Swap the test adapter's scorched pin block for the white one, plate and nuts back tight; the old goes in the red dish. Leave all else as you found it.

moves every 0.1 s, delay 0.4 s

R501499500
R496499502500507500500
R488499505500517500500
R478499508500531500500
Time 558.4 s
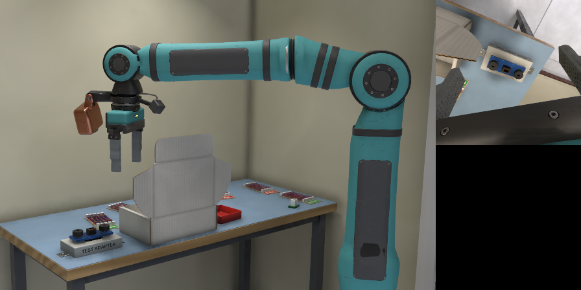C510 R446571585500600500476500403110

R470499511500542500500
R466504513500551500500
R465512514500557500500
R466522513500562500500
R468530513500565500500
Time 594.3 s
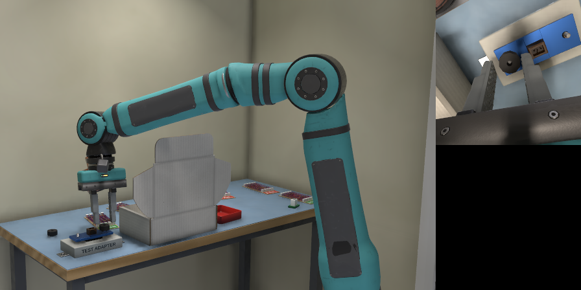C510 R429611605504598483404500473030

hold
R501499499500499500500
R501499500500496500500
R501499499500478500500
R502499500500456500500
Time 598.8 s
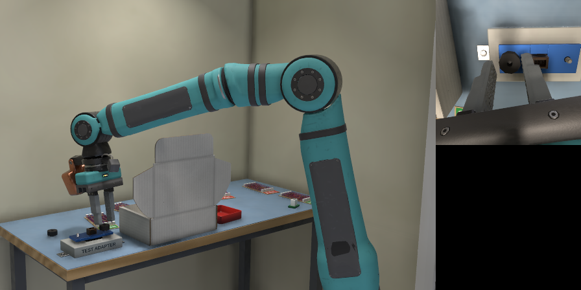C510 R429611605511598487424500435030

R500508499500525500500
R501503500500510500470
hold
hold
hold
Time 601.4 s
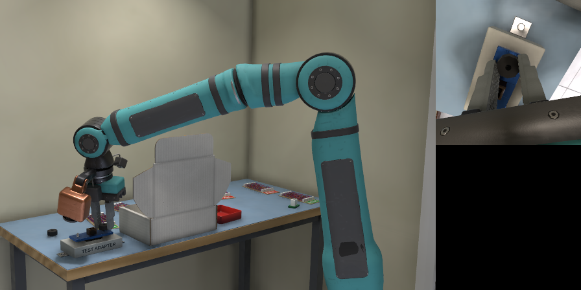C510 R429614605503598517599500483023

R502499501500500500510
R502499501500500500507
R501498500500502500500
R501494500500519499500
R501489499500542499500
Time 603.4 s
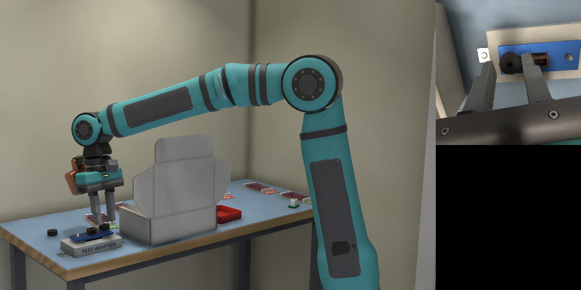C510 R430611605510598486419500441030

R500506500500518500470
hold
hold
hold
hold
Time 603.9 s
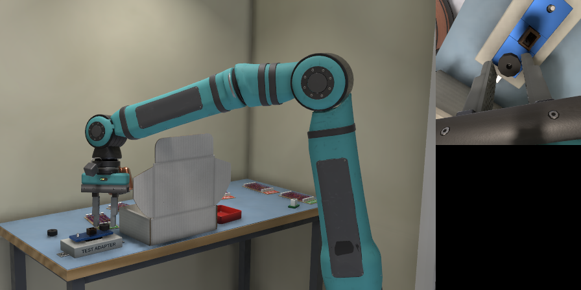C510 R429614605499598482400500507024

R502500500500483500500
R502500500500460500500
R502500500500440500500
R502500500500432500500
R502500500500430500500
R502500500500429500500
R502500500500429500500
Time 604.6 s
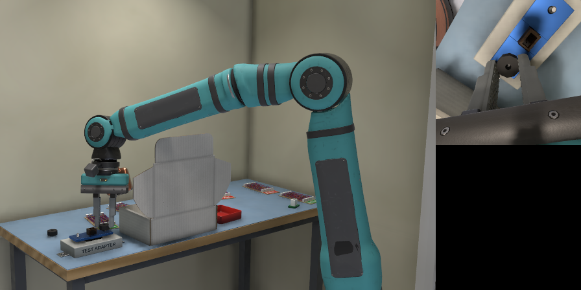C510 R429614605503598483402500482023

R502500501500429500500
R502500501500429500500
R502500501500429500500
R502500501500429500500
R502500501500429500500
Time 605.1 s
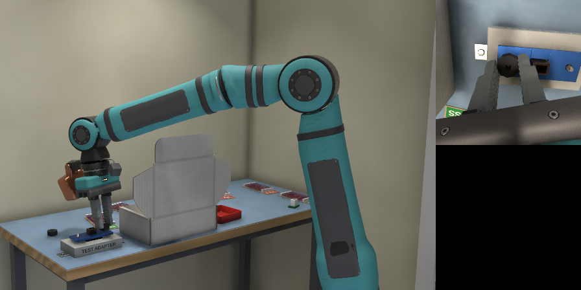C510 R429614605516598494465500406023

R502500501500429500500
R502500501500429500500
R501500501500437500500
R501500501500449500500
R501500501501467499500
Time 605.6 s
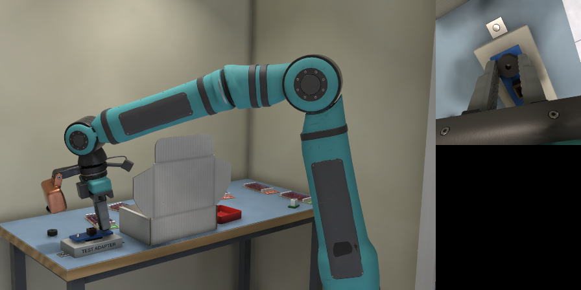C510 R429614605513599511563500422023

hold
hold
R502500501500498500500
hold
hold
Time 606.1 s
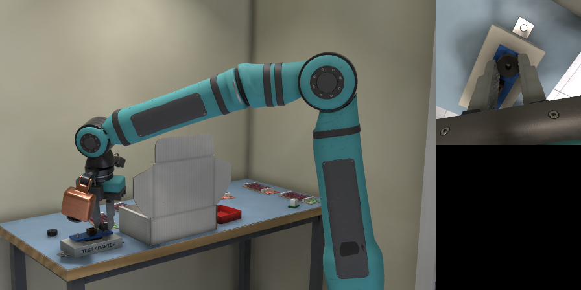C510 R429614605502599517599500488023

R502500501500499500510
R501500501500499500507
R501500501500500500500
R501495500500516500500
R501490500500539500500
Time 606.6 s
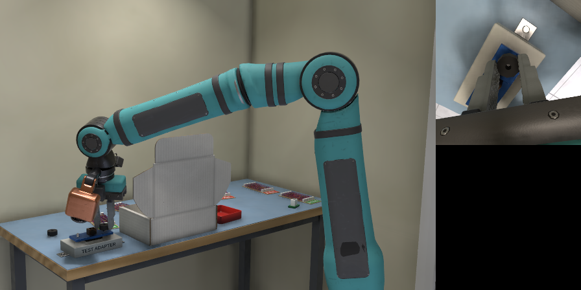C510 R429614605501599517600500491023

R501488500500558500500
R501492500500567499500
R502496500500568499500
R502499499500568500500
R502499499501568500500
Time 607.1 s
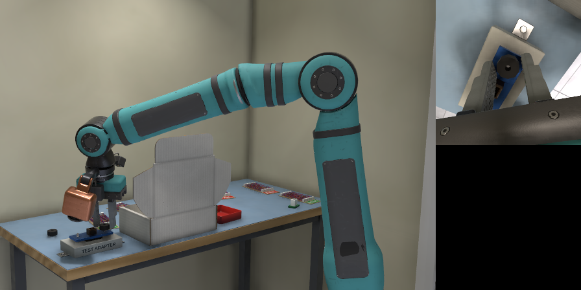C510 R429612605506599516594500466030

R501499498501568500500
R500499499500568500500
R501498499500568500500
R501498499500568500500
R501499499500568500500
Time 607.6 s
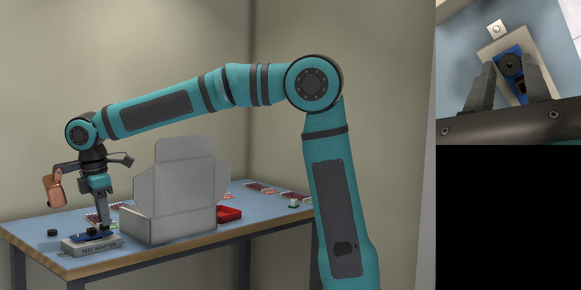C510 R430611605517599504521500402030

R500499499500568500500
R500499499500568500500
R500502500500564500500
R500508499500557500500
R500509499500541500500
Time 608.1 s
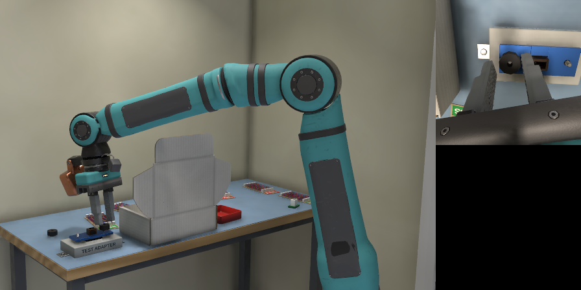C510 R429611605512598487428500431030

R500506499500522500470
hold
hold
hold
hold
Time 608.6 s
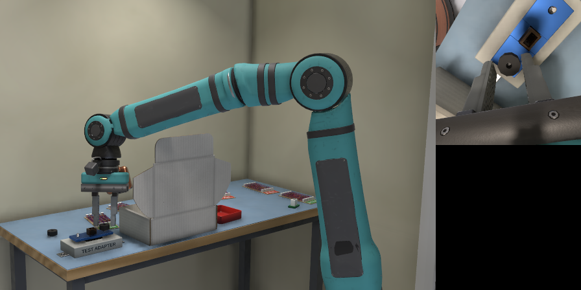C510 R429614605499598482400500508028

R501500500500485500500
R502500500500462500500
R502500500500442500500
R502500500500432500500
R502500500500429500500
R502500500500428500500
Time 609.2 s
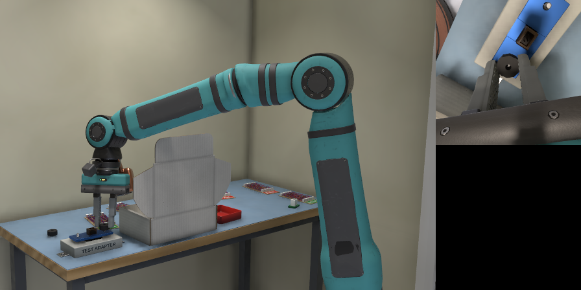C510 R429614605499598482400500503023

R502500501500428500500
R502500501500428500500
R502500501500428500500
R502500501500428500500
R502500501500428500500
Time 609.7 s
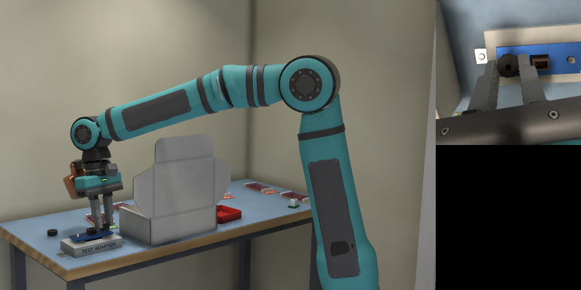C510 R429614605515598492451500413023

R502500501500428500500
R502500501500428500500
R501500501500429500500
R501500501500436499500
R501500501500447499500
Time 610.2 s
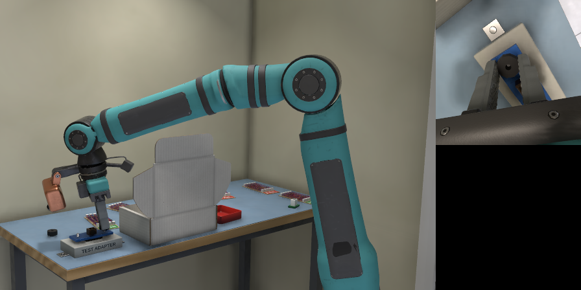C510 R429614605515599509552500415023

R502500501500464499500
hold
hold
hold
R502500501500499500510
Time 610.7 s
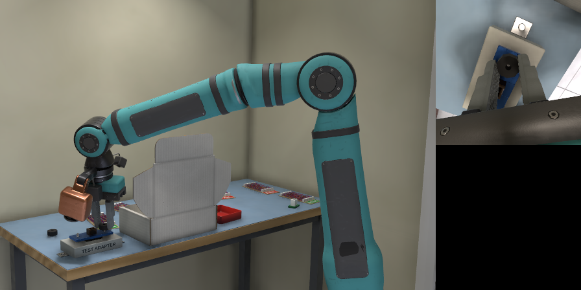C510 R429614605502599517599501485023

R502500501500499499507
hold
R501495500500514499500
R501491500500536500500
R501489500500557500500
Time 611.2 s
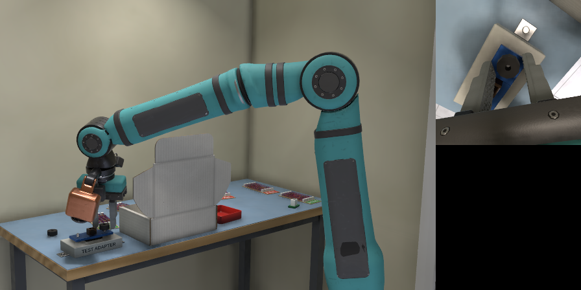C510 R429614605501599517600500491030

R501492500500566500500
R501496500501568500500
R501499499501568500500
R502499499501569500500
R501499498500569500500
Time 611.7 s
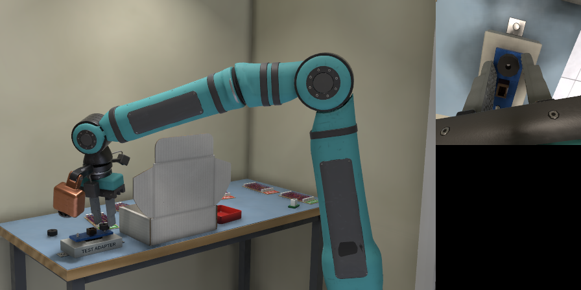C510 R429611605510599513581500441030

R501498499500569500500
R501498499500568500500
R501499499500568500500
R500499499500568500500
R500499499500568500500
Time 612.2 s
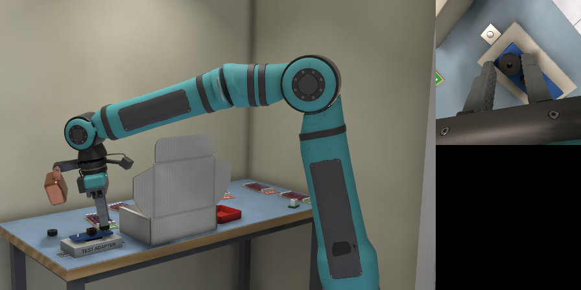C510 R429611605517598498492500400030

R500499499500568500500
R500502500500565500500
R500507500500558500500
R500509499500543500500
R501506499500524500500
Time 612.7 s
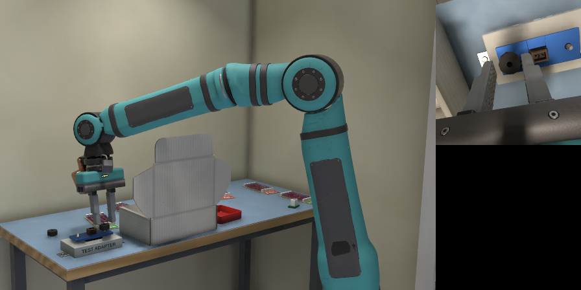C510 R429611605508598484411500455030

R501502500500509500470
hold
hold
hold
R501498500501487500500
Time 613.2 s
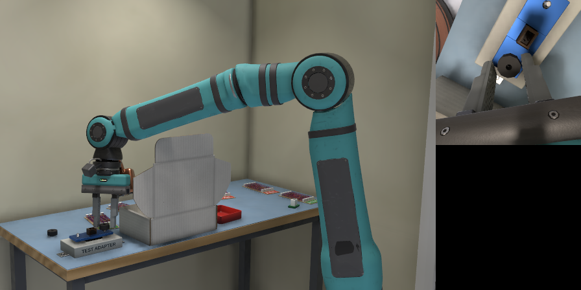C510 R429614605498598482401500512029

R502498500501464500500
R502498500500443500500
R502498500500432500500
R502498500500429500500
R502498500500428500500
R502498500500428500500
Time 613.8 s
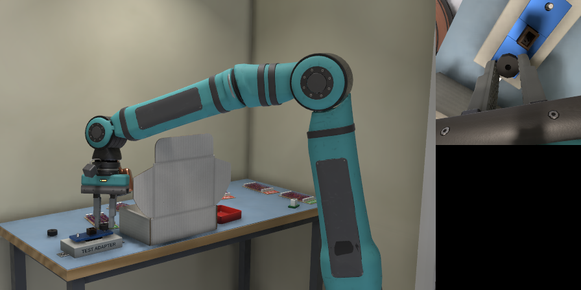C510 R429614605500598482400500498023

R502498500500428500500
R503498501500428500500
R503498501500428500500
R502498501500428500500
R502498501500428500500
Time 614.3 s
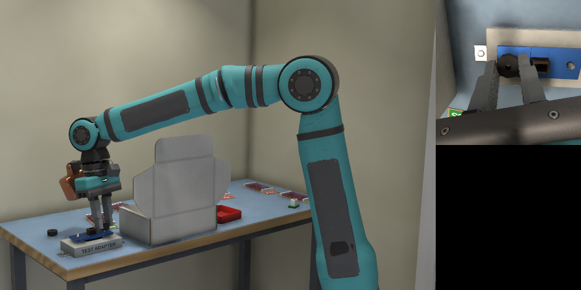C510 R429614605516598493461500408023

R502498501500428500500
R502497501500429500500
R502496502500430500500
R502495502500432500500
R501494502500437499500
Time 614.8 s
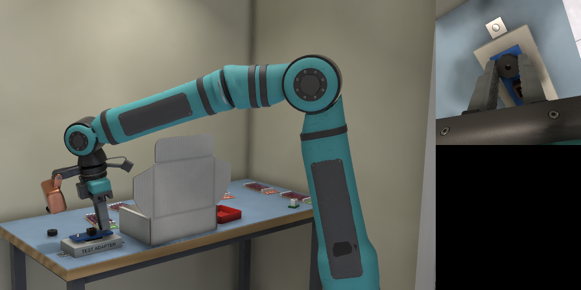C510 R429614605513599511562500422023

R501494501500447500500
R501497501501461500500
R501498501501478500500
hold
hold
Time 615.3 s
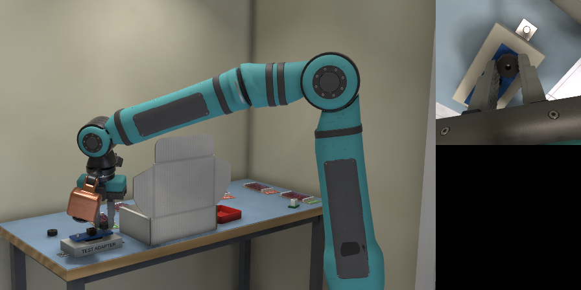C510 R429613605498599516599500511023

hold
R501489501
R500481502
R496474506500507500500
R491476510500514500500
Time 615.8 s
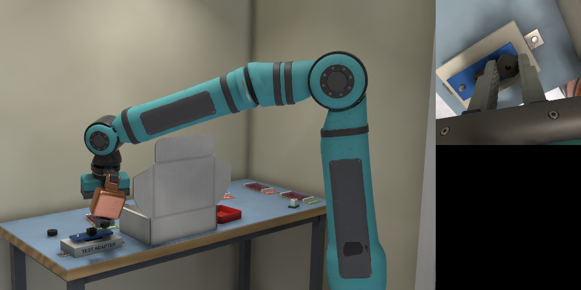C510 R429613605494599516593500538023

R481487520500527500500
R472499530501539500500
R462511540500551500500
R457517545500557500500
R456519547501559500500
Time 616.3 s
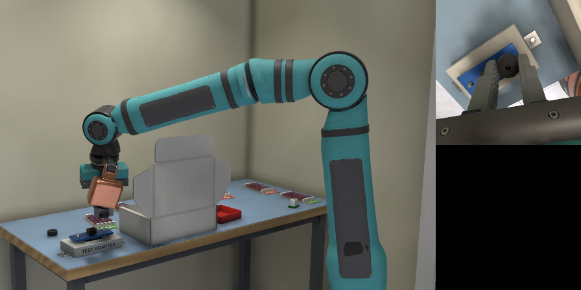C510 R427605608495599516596500528023

R460522543501556500500
R469528534501544500500
R480534522501529501500
R491532511501515501500
R497524503
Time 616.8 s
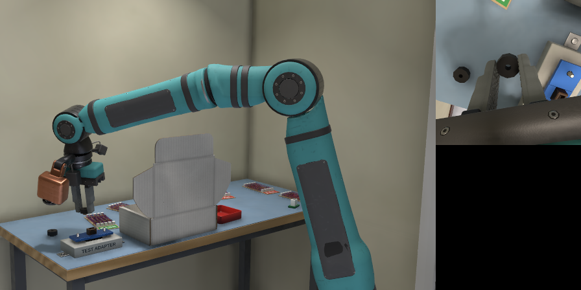C510 R410611625509599515588499453023

R500513500
R500505499500500500511
hold
hold
hold
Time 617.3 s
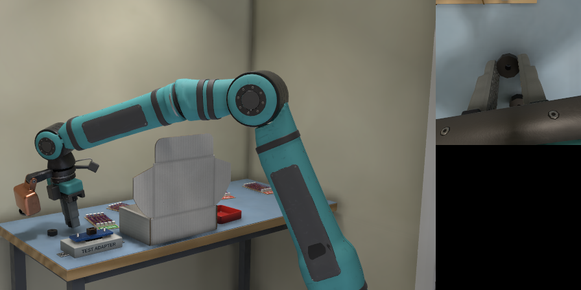C510 R403623632513598512567500426023

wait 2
R501487499
R502475498
R505464492
R509461485
R517464471
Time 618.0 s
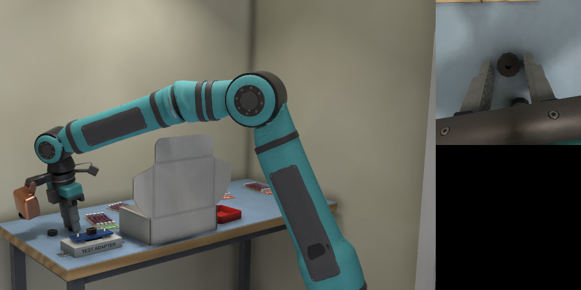C510 R403624632513598512567500426034

R525468459499500501500
R531474449497501504500
R532478445495501506514
R530485449492502509500
R526493455491502510500
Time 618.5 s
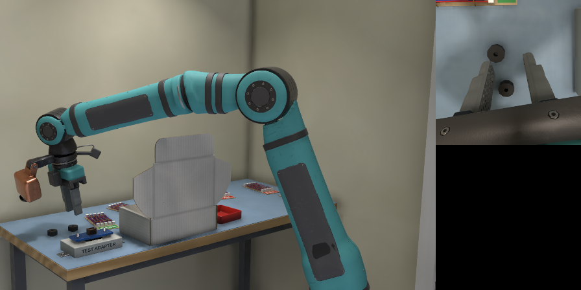C510 R407609624513598511567500426034

R521502465493502508500
R516509473496501505500
R510522483
R506533490
R503534496
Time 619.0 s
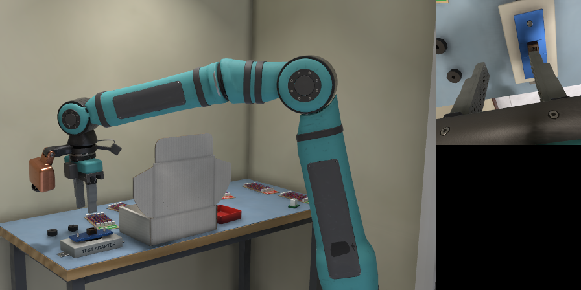C510 R420604604501600502565501424048

R502527499
R501515500
hold
hold
hold
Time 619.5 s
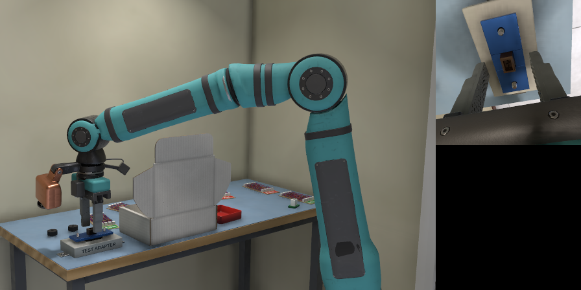C510 R422616599500600501565500424048

R501498500499500500483
hold
hold
hold
hold
